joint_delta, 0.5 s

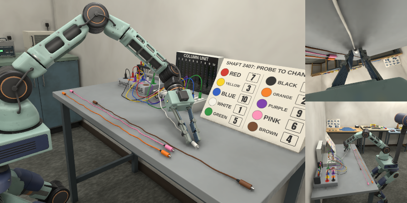R joints 5 49 -24 87 -42 54 -64, 477 -408 26, -28 -72 -63, 94 -35 -1, 24. Torso joints 223. Base. Camera -111 -848 402, 63 70 -33, 75 -66 3

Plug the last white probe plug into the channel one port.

R502508498501497489507490 B500500500
